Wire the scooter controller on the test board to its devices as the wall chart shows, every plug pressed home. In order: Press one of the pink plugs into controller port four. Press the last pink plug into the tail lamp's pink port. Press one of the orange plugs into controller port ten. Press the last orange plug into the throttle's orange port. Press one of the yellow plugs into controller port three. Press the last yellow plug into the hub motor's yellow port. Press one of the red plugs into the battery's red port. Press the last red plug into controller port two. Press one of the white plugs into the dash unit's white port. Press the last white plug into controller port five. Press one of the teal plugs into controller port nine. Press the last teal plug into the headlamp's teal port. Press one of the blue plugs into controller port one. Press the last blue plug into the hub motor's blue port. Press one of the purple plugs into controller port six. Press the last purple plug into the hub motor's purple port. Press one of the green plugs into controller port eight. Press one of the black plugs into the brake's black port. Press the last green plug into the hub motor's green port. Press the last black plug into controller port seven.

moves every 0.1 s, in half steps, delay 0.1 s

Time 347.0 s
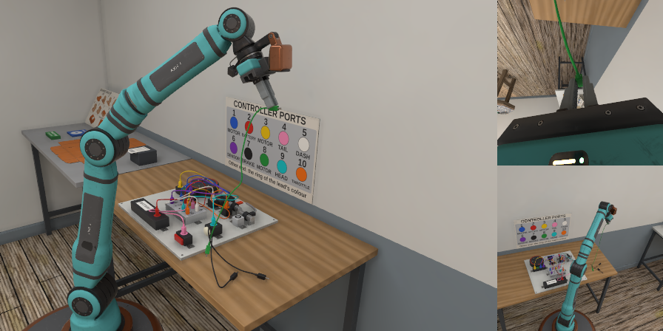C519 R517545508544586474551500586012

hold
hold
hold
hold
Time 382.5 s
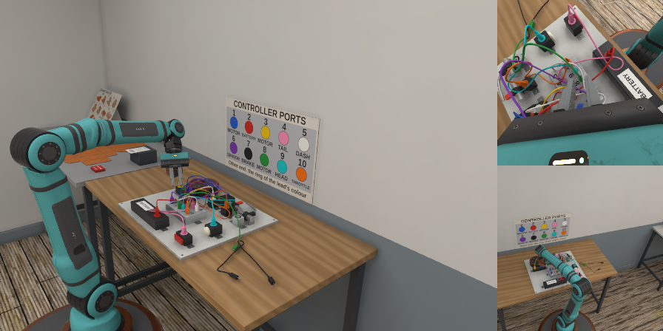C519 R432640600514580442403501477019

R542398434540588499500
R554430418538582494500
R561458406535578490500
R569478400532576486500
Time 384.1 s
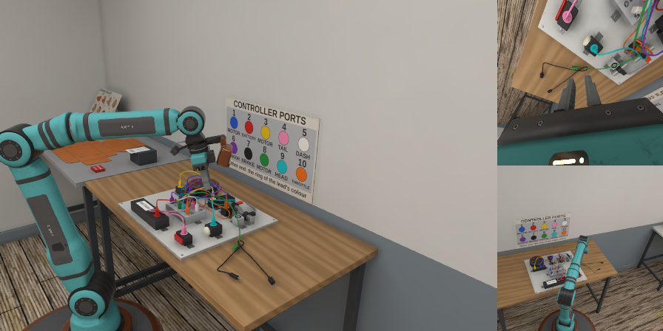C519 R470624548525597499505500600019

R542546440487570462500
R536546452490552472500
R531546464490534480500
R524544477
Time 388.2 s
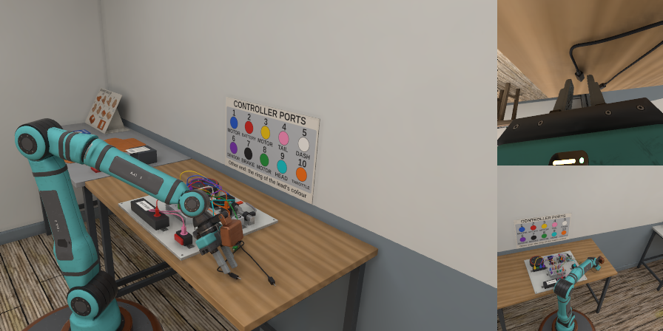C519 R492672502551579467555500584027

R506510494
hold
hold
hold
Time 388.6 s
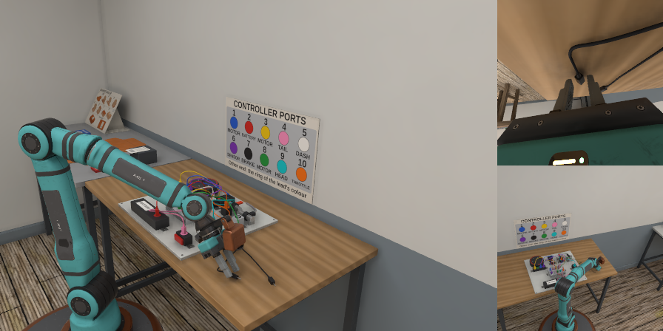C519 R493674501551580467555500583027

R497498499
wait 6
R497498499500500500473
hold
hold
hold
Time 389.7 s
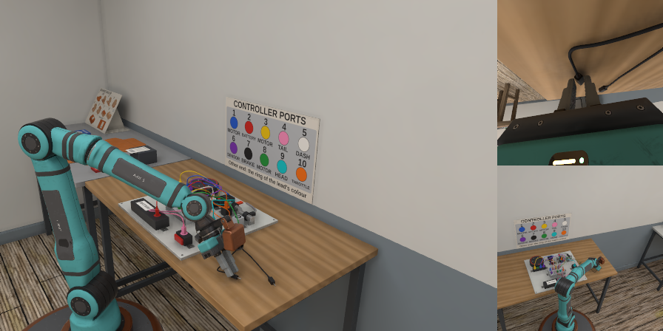C519 R493673501551579467555500583014

hold
hold
R497488499499500498500
R500476500
R514460500497498495500
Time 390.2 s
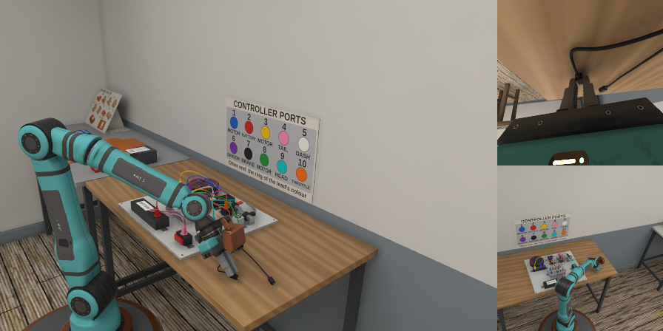C519 R493673501551579466555500583012

R534446501496496493500
R564438503493494490500
R594436506491494487500
R621444511492492484500
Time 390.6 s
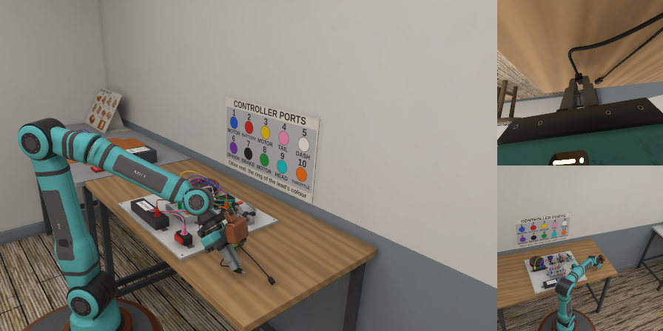C519 R498666501554577466554500584012

R638454517492492484500
R644468529492492484500
R645480544490492483500
R640494561490492483500
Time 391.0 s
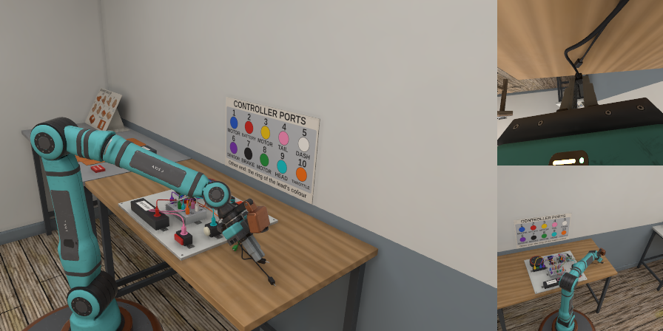C519 R519659504561571464550500586012

R635506577492492482500
R622518585493492483500
R605528586493492483500
R582538576495494487500
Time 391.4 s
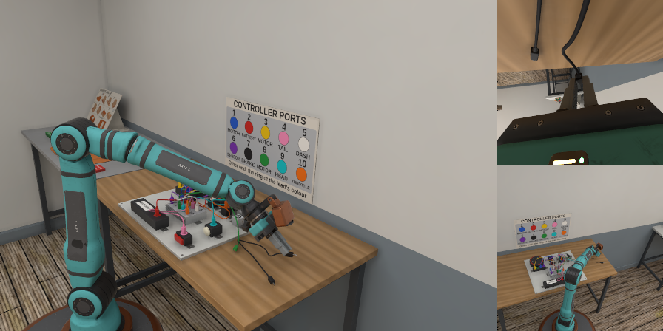C519 R537660513567565463548500588012

R558544562496494488500
R535550541
R516550523
R505544511
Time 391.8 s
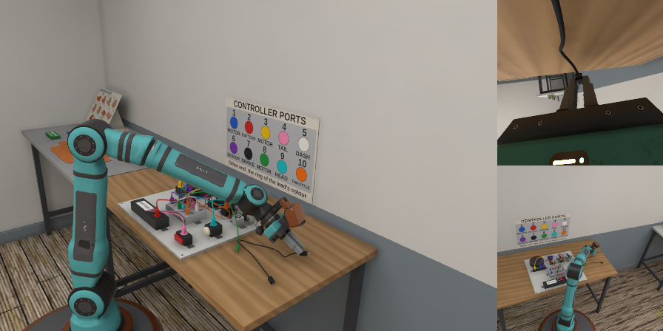C519 R549668524572559464545500589012

R500534504
R499524503
R498516501
hold
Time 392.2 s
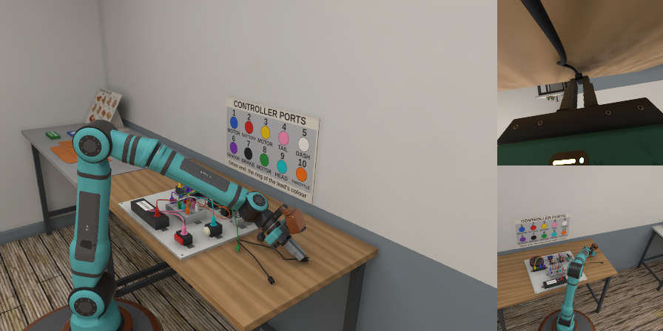C519 R549673525572559464545500590012

hold
hold
hold
R497500499500500500530
hold
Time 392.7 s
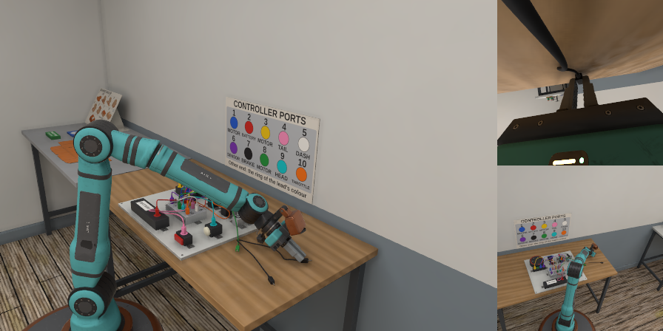C519 R549674525573559464545500590012

hold
hold
hold
hold
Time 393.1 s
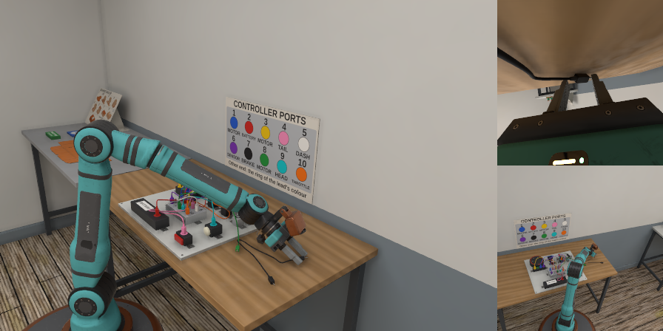C519 R549674525573559464545500590042

R496494502
R491492504
R482484509
R470476512
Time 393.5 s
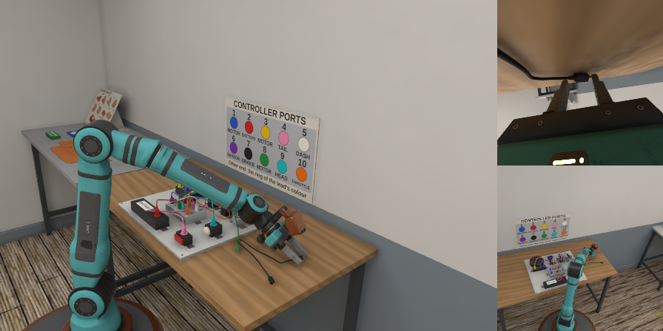C519 R549674525572559464545500590042

R462468517
R456464520
R458464519
R467472514
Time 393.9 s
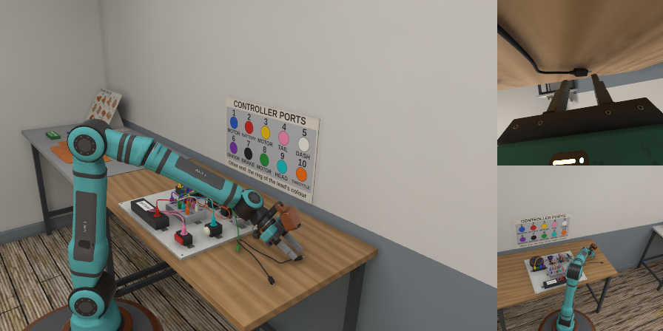C519 R544670528573559464545499590042

R476480510
hold
hold
hold
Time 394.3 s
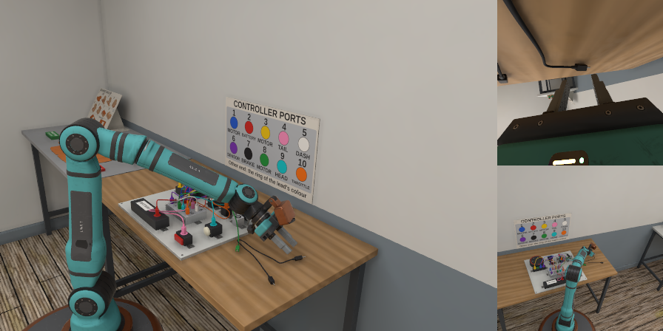C519 R540667529573559464545500590042

hold
R498486501500502500477
R495476498500506500500
R485460492501518502500
R468450480502534504500
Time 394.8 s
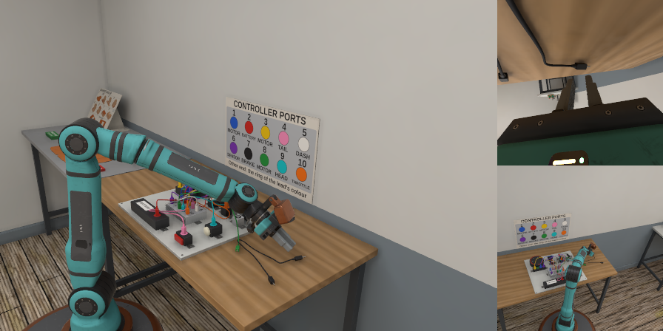C519 R540665529572559463546500589019

R441446461503556505500
R417450445506576506500
R397470430507588507500
R390490425508592506500
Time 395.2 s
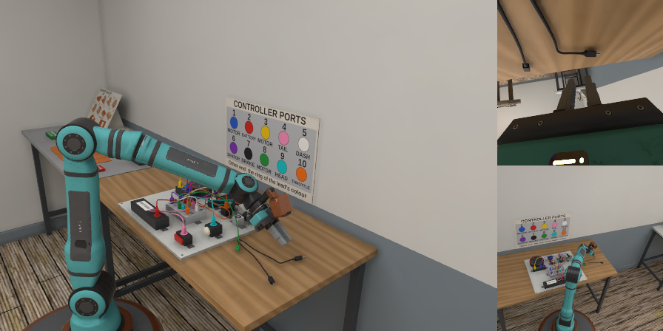C519 R534659525561561449564500577019

R406514428506580505500
R428530436504564505500
R457538447502542504500
R481540457
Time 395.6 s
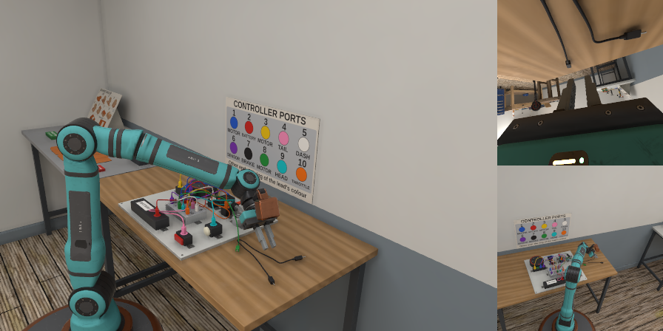C519 R519660513531565431591499540019

R494534467
R501528475
R502520484
R500512489
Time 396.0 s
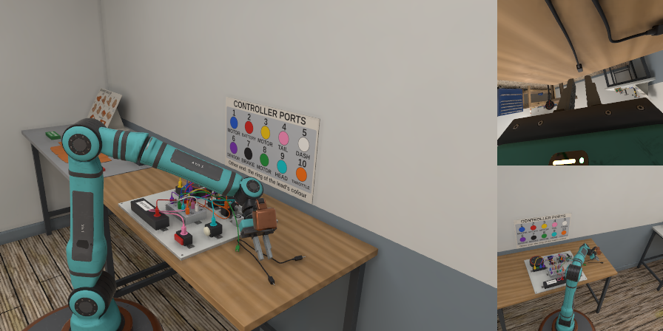C519 R518666508526566429594500534019

hold
hold
hold
hold
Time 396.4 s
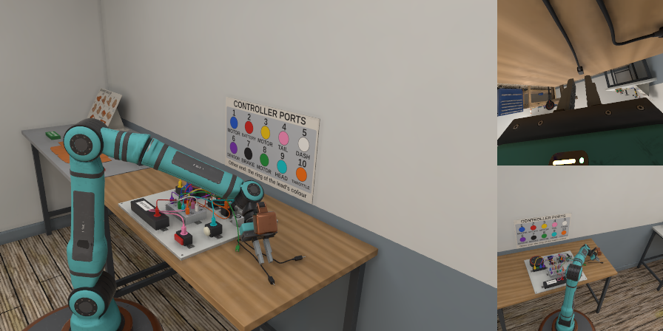C519 R518667507526566429594500534019

R501504492500502500508
R506512483
R511524470500504500500
R513532462
R512534460
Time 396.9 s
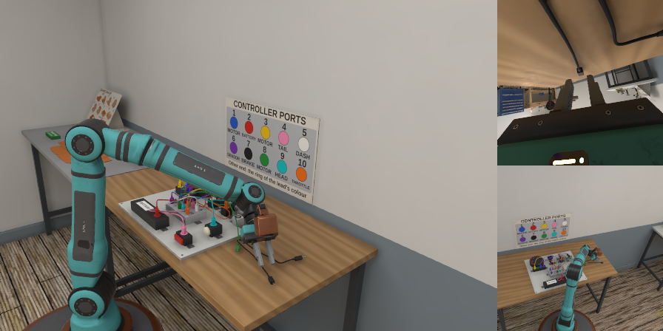C519 R519669505525566429594500533027

R510532463500502500500
R505522472
R503514480
R501508490
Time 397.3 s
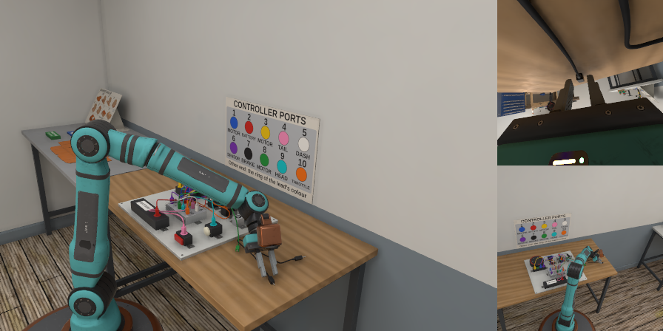C519 R521674499524566429595500532027

hold
hold
hold
hold
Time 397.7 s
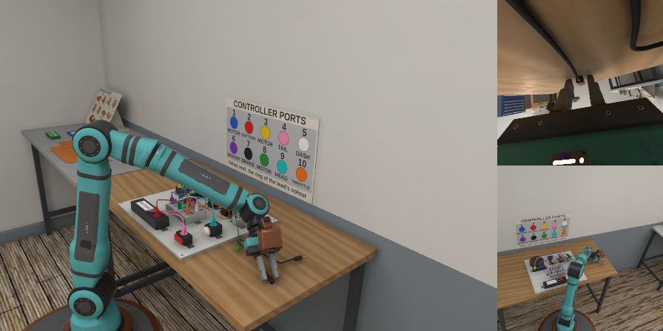C519 R521675498524566428595500532027

R498496499500500500473
hold
hold
hold
hold
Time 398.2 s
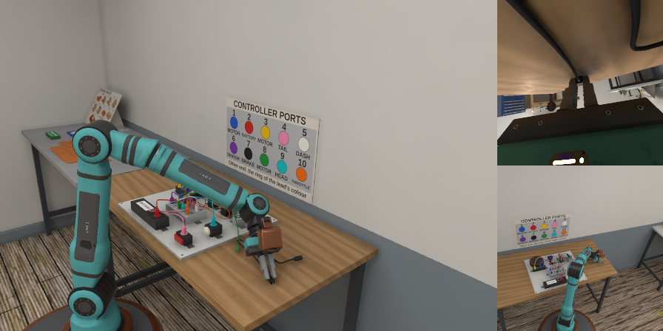C519 R521675498524566428595500532012

hold
R497488501
R496476505
R492452518
R487430538
R479404569
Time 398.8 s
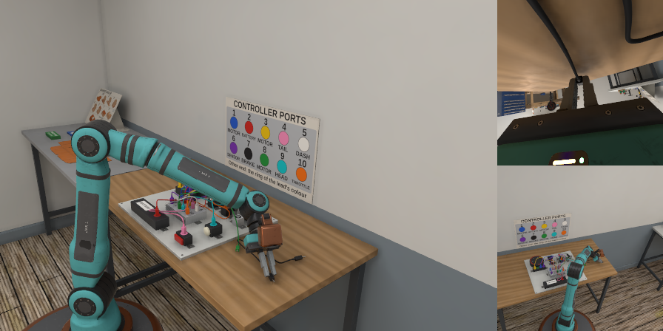C519 R521670500524566428595500532012

R472386596
R466370621
R461364637
R460358645500500500500
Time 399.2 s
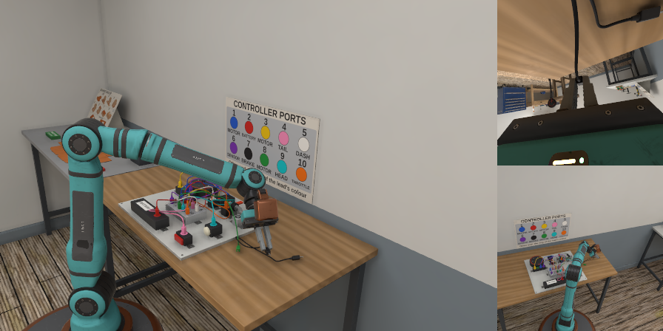C519 R517652516524565428595500532012

R461356643
R469346625
R480336599
R496322562
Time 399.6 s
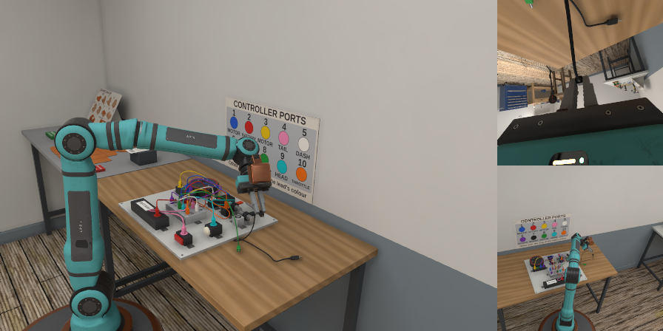C519 R513633534524565428595500532012

R509310530
R519300500
R524296479498500499500
R525294462496498499500
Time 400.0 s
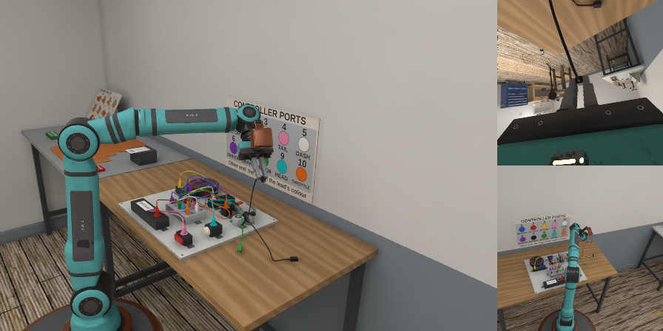C519 R514605540524566429595500532012

R522296453496494499500
R522306448495486496500
R519320445491480495500
R516344450489474494500
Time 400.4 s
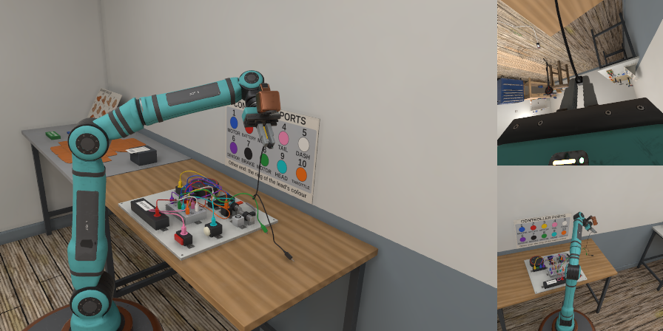C519 R518576533527565429594500535012

R513368458486470492500
R511390465486470492500
R508406470486472493500
R507418474488478493500
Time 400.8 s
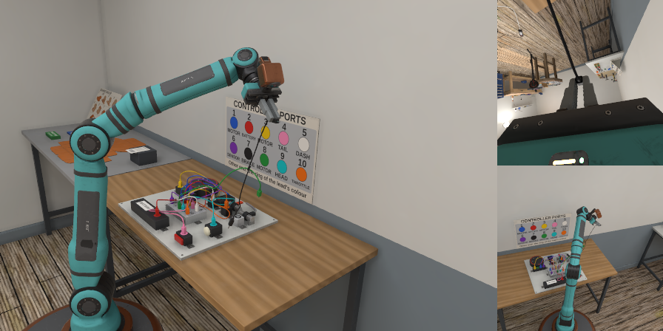C519 R521554527541559430586500550012

R509428477490482494500
R512438484
R515448488496490495500
R517458492
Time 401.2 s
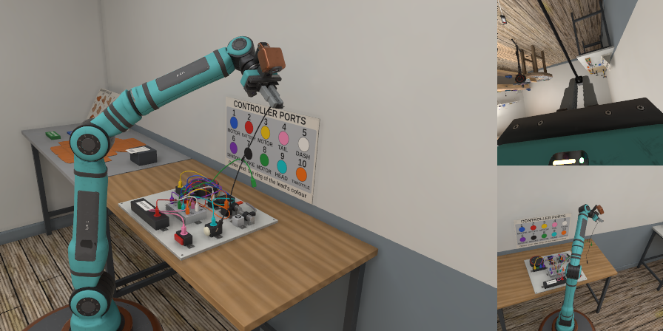C519 R522546524547555431582500557012

R518466495497496498500
hold
R506486499
hold
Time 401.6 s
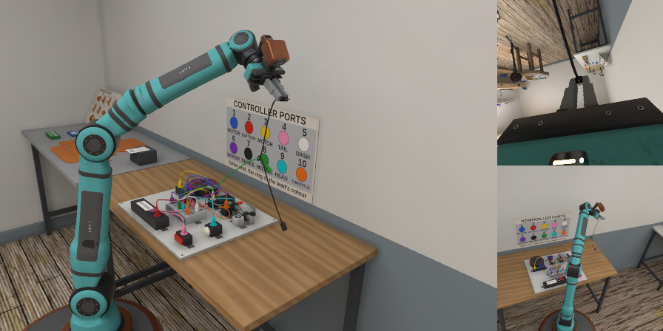C519 R525541523549554432581500558012

hold
hold
hold
hold
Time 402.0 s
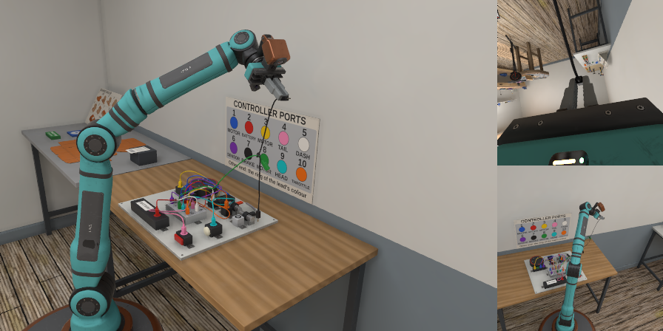C519 R526541523549554431581500558012

hold
hold
hold
hold
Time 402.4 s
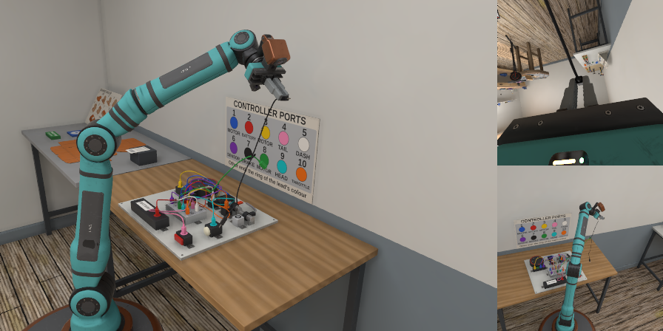C519 R526541523549554431581500558012

hold
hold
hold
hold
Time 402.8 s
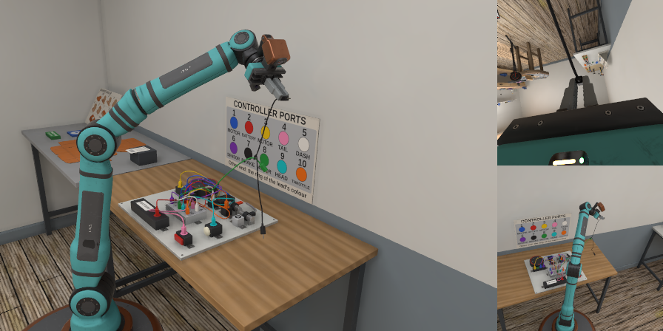C519 R526541523549554431581500558012

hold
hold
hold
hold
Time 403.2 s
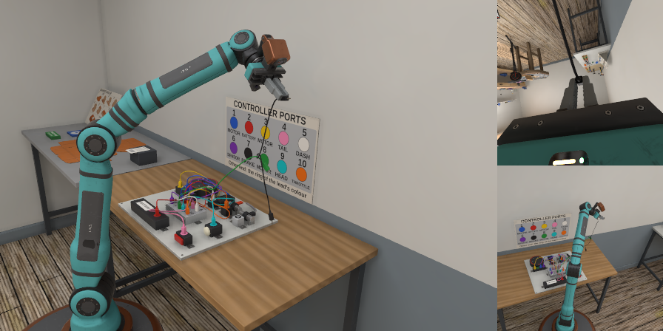C519 R526541523549554431581500558012

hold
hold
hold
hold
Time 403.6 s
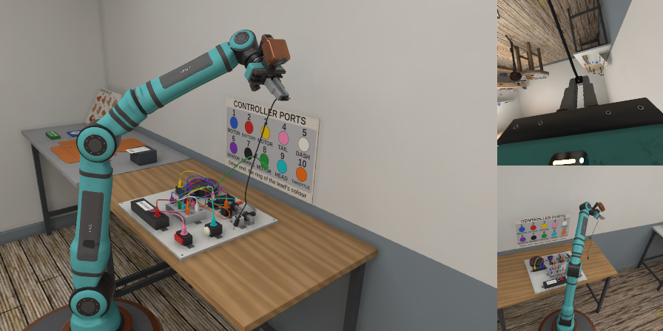C519 R526541523549554431581500558012

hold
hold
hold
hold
